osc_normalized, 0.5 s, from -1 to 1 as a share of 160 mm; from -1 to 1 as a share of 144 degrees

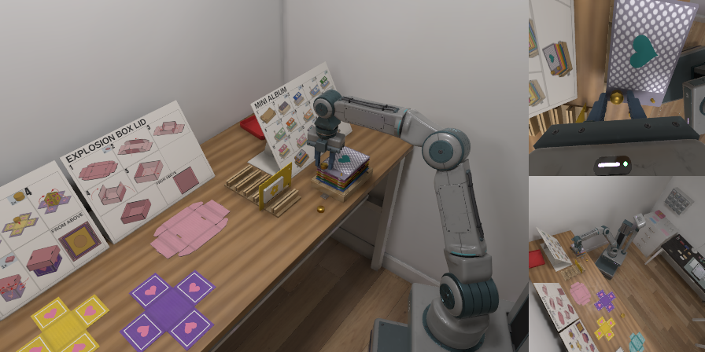R 495 -332 101, 0 0 -100, -97 23 0, 36. Base. Camera 363 725 924, 24 -74 -63, -96 -27 -5

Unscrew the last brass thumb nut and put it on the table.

[0.001, 0.003, 0.001, 0.004, 0.000, -0.441, 0.35, 0.000, 0.000, 0.000]
